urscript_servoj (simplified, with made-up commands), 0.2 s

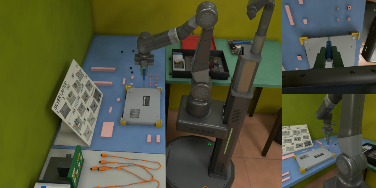R joints -5 11 104 0 65 -95, 404 -34 144, 0 0 -100, -98 -18 0, 14. Torso joints 373. Base. Camera 95 1314 1151, 18 -74 -65, -97 -24 0
servoj([-0.0913, 0.1943, 1.8161, 0.0000, 1.1270, -1.6574])
rq_move(221)
set_torso([0.373])
set_base([0.000, 0.000, 0.0000])

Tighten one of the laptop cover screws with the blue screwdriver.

servoj([-0.0916, 0.1695, 1.7870, -0.0001, 1.1806, -1.6569])
rq_move(245)
